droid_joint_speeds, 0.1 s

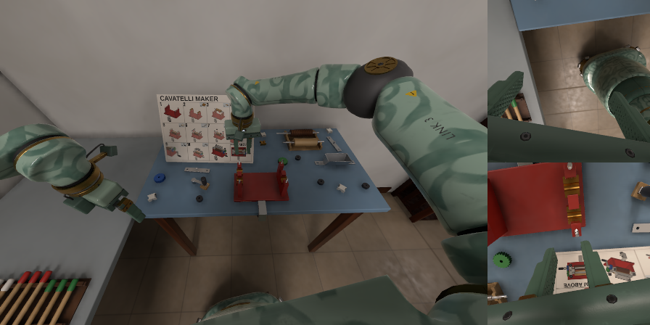R joints 105 13 -116 67 -97 85 -151, 572 -93 171, 0 0 -100, 6 100 0, 32. L joints 122 58 -126 126 -111 83 10, 392 261 192, 1 -1 -100, -50 -87 1, 110. Torso joints 331. Base. Camera 146 -13 586, 66 -13 -74, -19 -98 0

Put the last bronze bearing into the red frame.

[-0.01, -0.01, 0.00, -0.04, 0.01, 0.00, -0.03, 0.71, -0.01, -0.02, 0.01, -0.02, 0.01, 0.00, 0.00, 0.00, 0.000, 0.056, -0.279, 0.38]
